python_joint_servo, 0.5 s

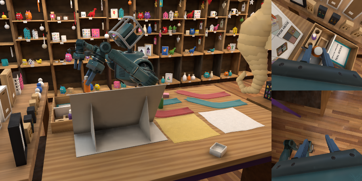R joints 119 73 -89 122 -76 97 35, 382 -294 140, 25 7 -97, 26 -97 0, 55. L joints 97 70 -58 98 -102 97 29, 503 421 224, 58 6 -81, 11 -99 0, 31. Torso joints 167. Base. Camera 791 1513 560, -45 -83 -33, -88 47 -1
right.servo_j([2.077, 1.279, -1.561, 2.126, -1.328, 1.694, 0.618])
right.gripper.move(0.055)
left.servo_j([1.695, 1.221, -1.020, 1.703, -1.781, 1.697, 0.511])
left.gripper.move(0.031)
torso.move(0.167)
base.move(0.000, 0.000, 0.000)

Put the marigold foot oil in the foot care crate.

right.servo_j([2.074, 1.281, -1.563, 2.129, -1.331, 1.691, 0.618])
left.servo_j([1.681, 1.034, -1.127, 1.550, -2.042, 1.716, 0.823])
left.gripper.move(0.025)
torso.move(0.169)
